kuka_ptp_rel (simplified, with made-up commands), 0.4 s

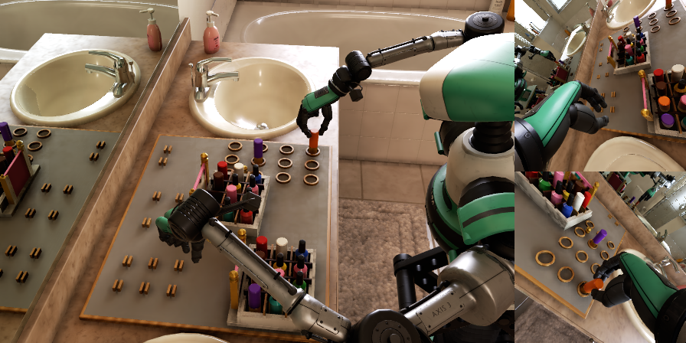R joints 71 115 -68 134 84 -43 18, 390 -383 86, 0 0 -100, 99 14 0, 17, tips 15 29 124, 24 61 125, 7 61 125, -9 40 59, -21 40 53. L joints 95 47 -64 78 101 -79 -30, 600 197 205, 0 -1 -100, -50 87 -1, 14, tips 15 -32 124, 24 -61 125, 6 -61 126, -10 -40 66, -21 -40 59. Torso joints 210. Base. Camera 391 873 972, 10 -76 -64, -99 -12 -1

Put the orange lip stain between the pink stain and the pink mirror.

R: PTP_REL {A1 1.99, A2 0.37, A3 4.58, A4 -0.36, A5 5.82, A6 -4.88, A7 -2.79}
R: GRIP(2.5)
R: SET_ring({ring_x -0.4, ring_y 0.4, ring_z -1.2})
R: SET_little({little_x -0.5, little_y 1.0, little_z -0.8})
L: GRIP(13.8)
